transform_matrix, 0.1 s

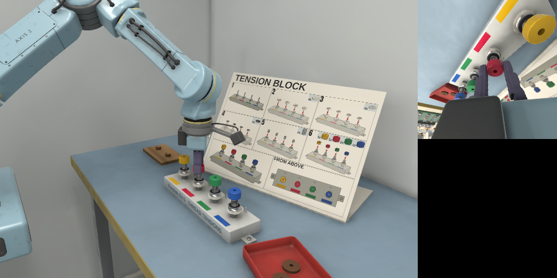R 539 -176 92, 0 1 -100, 64 77 0, 25. Camera 161 -804 427, 51 79 -34, 84 -54 0
matrix: -0.770 0.638 -0.002 0.539 0.638 0.770 0.007 -0.176 0.006 0.004 -1.000 0.092; gripper: 0.025

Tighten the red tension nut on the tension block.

matrix: -0.524 0.852 -0.006 0.536 0.852 0.524 0.001 -0.173 0.004 -0.005 -1.000 0.092; gripper: 0.000
